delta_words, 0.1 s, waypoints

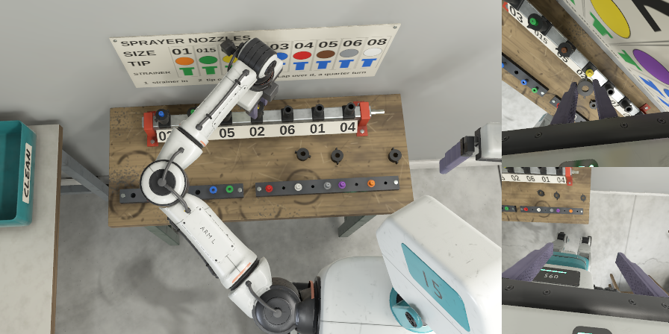R 394 905 230, 0 100 0, 100 0 -6, 128. L 4 1226 464, 0 100 -1, 58 1 82, 30. Base. Camera 1399, -1 97 25, 100 1 0

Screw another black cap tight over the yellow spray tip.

R right 0 tipaway 0 L down 30 away 10 tipaway 0 close 10 B500500500
